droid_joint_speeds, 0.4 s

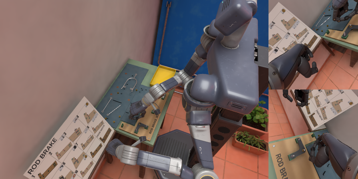R joints -28 22 -38 91 -5 -76 31, 357 166 48, 0 -1 -100, 80 59 0, 3, tips 18 33 106, 18 58 108, 7 45 63, -10 43 56, -22 42 51. L joints -67 -52 84 102 75 -63 -41, 362 399 65, 0 0 -100, -91 42 0, 8, tips 18 -30 106, 18 -64 108, 6 -43 74, -10 -40 66, -22 -39 60. Torso joints 657. Base. Camera 138 705 1005, 26 -59 -76, -92 -39 0

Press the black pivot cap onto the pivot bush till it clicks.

[-0.04, -0.02, -0.03, -0.04, 0.01, 0.06, 0.00, 1.00, 0.000, 0.000, 0.000, 0.000, 0.000, 0.000, 0.000, 0.000, 0.000, 0.000, 0.000, 0.000, 0.000, 0.000, 0.000, 0.00, 0.00, 0.00, 0.00, 0.00, 0.00, 0.00, 0.91, 0.000, 0.000, 0.000, 0.000, 0.000, 0.000, 0.000, 0.000, 0.000, 0.000, 0.000, 0.000, 0.000, 0.000, 0.000, 0.000, 0.000, 0.000, 0.000]
